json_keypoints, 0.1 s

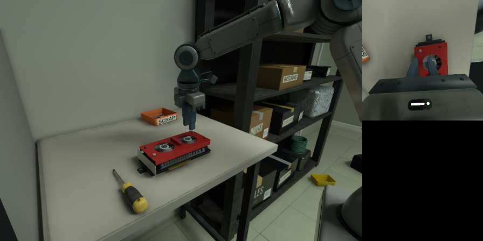R 576 73 95, 6 -13 -99, -94 33 -10, 24. Base. Camera 228 559 332, 58 -74 -35, -78 -62 0
{"arm": {"points": [568.6, 88.8, 214.2, 596.4, 65.5, 97.7, 554.8, 80.2, 93.2]}, "base": [0.0, 0.0, 0.000]}

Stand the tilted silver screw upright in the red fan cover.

{"arm": {"points": [574.9, 71.7, 215.0, 594.8, 49.4, 96.7, 558.3, 74.6, 94.2]}}
